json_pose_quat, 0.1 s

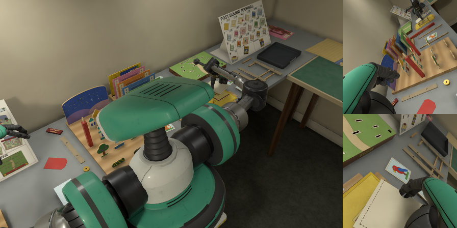R 445 -702 50, -1 0 -100, 17 -99 -1, 83, tips 16 -2 125, 23 97 125, 6 94 125, -10 43 56, -22 42 51. L 485 291 260, 7 -26 -96, -24 94 -27, 96, tips 15 12 123, 21 -106 124, 4 -106 125, -13 -107 122, -28 -104 102. Base. Camera -331 274 992, 56 -47 -68, -65 -76 0
{"right": {"position": [0.445, -0.702, 0.050], "rotation": [0.002, -0.996, -0.084, 0.004], "gripper": 0.083, "thumb": [0.016, -0.002, 0.125], "index": [0.023, 0.097, 0.125], "middle": [0.006, 0.094, 0.125], "ring": [-0.010, 0.043, 0.056], "little": [-0.022, 0.042, 0.051]}, "left": {"position": [0.485, 0.291, 0.260], "rotation": [0.017, -0.122, 0.983, -0.133], "gripper": 0.096, "thumb": [0.015, 0.012, 0.123], "index": [0.021, -0.106, 0.124], "middle": [0.004, -0.106, 0.125], "ring": [-0.013, -0.107, 0.122], "little": [-0.028, -0.104, 0.102]}, "base": [0.000, 0.000, 0.000]}

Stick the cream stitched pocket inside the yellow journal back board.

{"right": {"position": [0.453, -0.705, 0.037], "rotation": [0.000, -1.000, -0.014, 0.000], "gripper": 0.068, "thumb": [0.017, 0.010, 0.126], "index": [0.023, 0.086, 0.126], "middle": [0.006, 0.092, 0.126], "ring": [-0.011, 0.044, 0.055], "little": [-0.022, 0.041, 0.051]}}
